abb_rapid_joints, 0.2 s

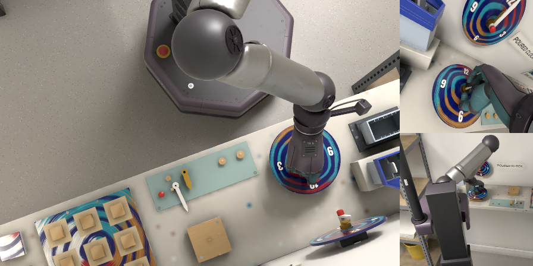R joints 56 69 40 116 38 -48 -54, 481 -166 54, 0 0 -100, 81 -58 0, 16, tips 17 25 107, 18 69 107, 6 43 74, -10 40 66, -21 39 59. Torso joints 860. Base. Camera 411 -420 1320, -10 8 -99, 61 79 1
MoveAbsJ [56.1,68.8,40.1,116.0,37.5,-48.0,-54.1], vmax, fine, tool0;
g_MoveTo 15.5;
Set_thumb [17.4,25.4,106.8];
Set_index [17.7,68.7,107.5];
Set_middle [5.7,43.1,73.7];
Set_ring [-10.1,40.1,65.5];
Set_little [-21.3,38.9,59.1];
Set_torso [859.7];
Set_base [0.0,0.0,0.0];

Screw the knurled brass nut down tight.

MoveAbsJ [63.9,67.3,37.4,112.7,14.0,-19.7,-68.4], vmax, fine, tool0;
g_MoveTo 16.1;
Set_thumb [17.4,24.9,107.1];
Set_index [17.8,68.7,107.4];
Set_middle [5.7,43.5,73.4];
Set_ring [-10.3,40.1,65.3];
Set_little [-21.0,38.9,59.2];
